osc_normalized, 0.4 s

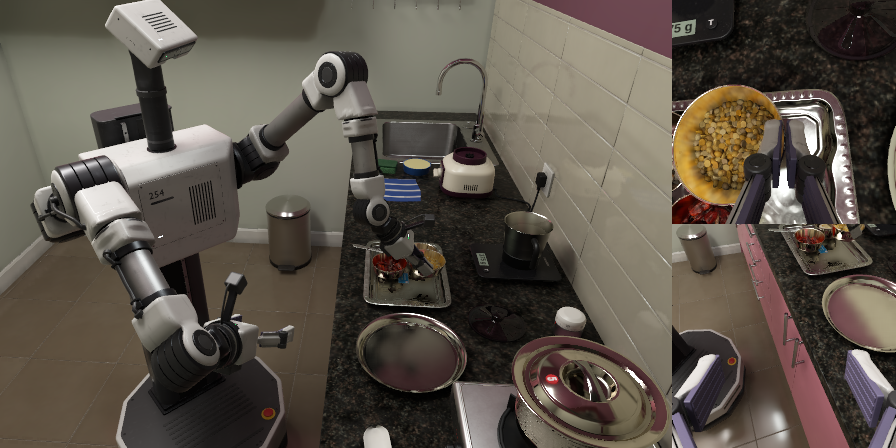R 600 -83 213, -39 78 -48, 88 48 6, 90. L 562 411 89, 41 52 -75, 63 -75 -17, 3. Camera 1173 -418 801, -65 57 -50, 66 76 0

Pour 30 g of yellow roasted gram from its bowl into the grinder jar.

[-0.001, -0.002, 0.000, 0.000, 0.000, 0.000, -0.88, 0.198, 0.156, 0.104, -0.071, -0.106, -0.119, 1.00]
